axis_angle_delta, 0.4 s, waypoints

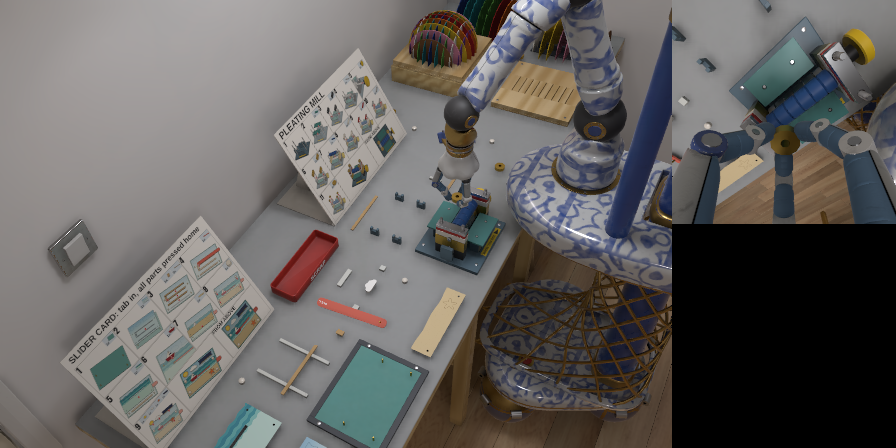R 293 231 167, 0 -1 -100, -94 -35 0, 21, tips 0 -18 146, 17 10 146, -17 10 146. Base. Camera -139 1261 1290, 42 -54 -73, -84 -53 -9

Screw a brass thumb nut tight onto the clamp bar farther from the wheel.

position: -4.0 4.3 -1.7; rotation: 0.04 0.04 1.00 13.0; gripper: 0.6; thumb: 0.0 0.9 -0.5; index: -1.3 -0.7 -0.7; middle: 1.1 -0.6 -0.6
base: 0.0 0.0 0.0
